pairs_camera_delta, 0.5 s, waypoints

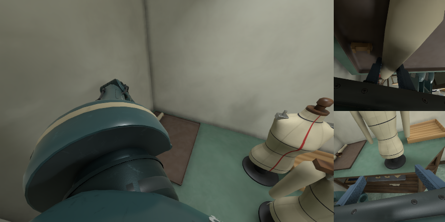R 407 450 60, 15 -20 97, 97 19 -11, 110. L -197 219 741, -7 100 0, 89 6 -45, 33. Base. Head 61 37. Camera 1374, 0 -80 -60

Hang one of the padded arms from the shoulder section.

R: position x=+0 y=+0 z=+0 | L: position x=+0 y=-13 z=-10 rotation rx=+0.0 ry=+0.0 rz=-0.1 grip=-33 | base forward=+0 left=+0 turn_left=+0.0
